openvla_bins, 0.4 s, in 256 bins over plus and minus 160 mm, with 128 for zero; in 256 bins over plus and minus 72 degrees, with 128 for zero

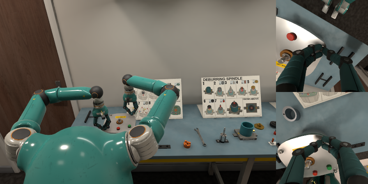R -45 135 1206, 7 88 46, 97 6 -25, 0, tips 0 -7 144, 12 7 145, -12 6 146. L -207 210 1086, 7 89 46, -93 23 -30, 0, tips 0 9 144, 12 -8 146, -12 -5 145. Base. Camera 828, -6 -89 -46

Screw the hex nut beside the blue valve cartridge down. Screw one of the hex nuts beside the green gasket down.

128 128 125 122 50 87 6 128 126 129 128 129 129 128 132 128 129 127 126 122 50 87 6 128 133 130 128 124 130 128 124 130 128 128 128
